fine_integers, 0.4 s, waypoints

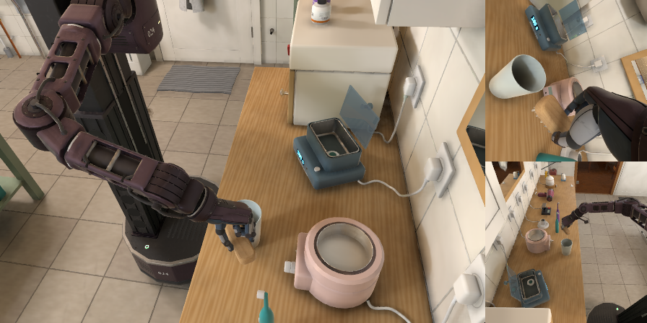R 454 -530 155, 23 -30 -92, 83 55 3, 20, tips 13 15 104, 12 58 105, 5 37 54, -8 33 49, -18 34 44. Camera 560 -892 753, -17 69 -71, 98 18 -6
45416,-52985,15464,13216,24414,-2212,1957,1258,1550,10449,1231,5835,10538,531,3700,5414,-839,3345,4914,-1823,3387,4398

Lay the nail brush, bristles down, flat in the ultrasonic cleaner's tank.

49028,-44303,17027,13473,23808,-1665,497,1374,3479,9975,1527,3905,9963,530,3746,5330,-843,3398,4831,-1819,3488,4326
